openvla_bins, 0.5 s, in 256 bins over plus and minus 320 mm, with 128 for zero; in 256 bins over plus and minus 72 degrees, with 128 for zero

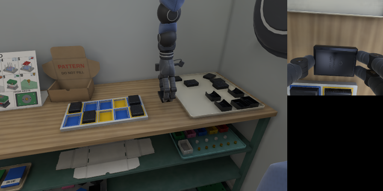R 105 -12 840, 3 87 50, 19 48 -86, 72, tips 0 -48 176, 15 46 177, -15 46 177. Base. Camera 498, -2 -87 -49

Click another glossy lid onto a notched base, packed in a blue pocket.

74 140 118 128 128 128 95 128 128 128 128 128 128 128 128 128 128 128 128
